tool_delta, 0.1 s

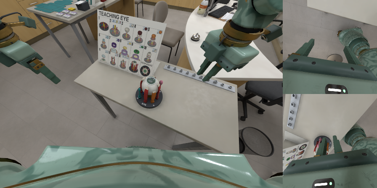R 218 246 227, -1 100 0, 31 1 -95, 21. L -348 257 237, 0 100 -1, 89 -1 -45, 96. Base. Camera 478, 0 86 52, 100 0 0

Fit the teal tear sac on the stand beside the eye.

done
